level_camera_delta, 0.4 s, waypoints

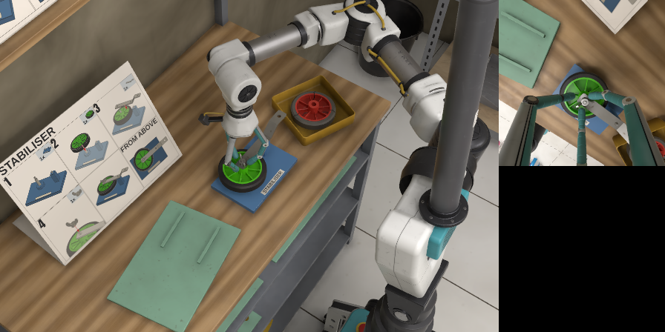R -24 1397 1003, 0 100 1, 47 0 88, 31, tips 0 -22 199, 19 11 199, -19 11 199. Camera 2287, 0 82 58, 100 0 0

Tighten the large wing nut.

R501504500500500500501t500500500i501500500m499500500
